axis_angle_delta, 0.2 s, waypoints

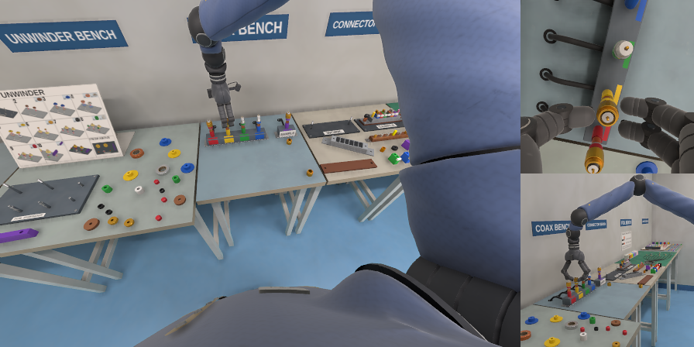R 837 13 109, -1 0 -100, -98 -18 1, 27, tips 0 -26 159, 15 24 160, -15 24 160. Base. Camera 133 -17 564, 63 -12 -77, -18 -98 0

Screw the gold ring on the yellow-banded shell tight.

position: 0.0 0.1 0.0; rotation: 0.00 0.00 1.00 27.2; gripper: 2.7; thumb: 0.0 0.0 0.0; index: 0.0 0.0 0.0; middle: 0.0 0.1 0.0
base: 0.0 0.0 0.0
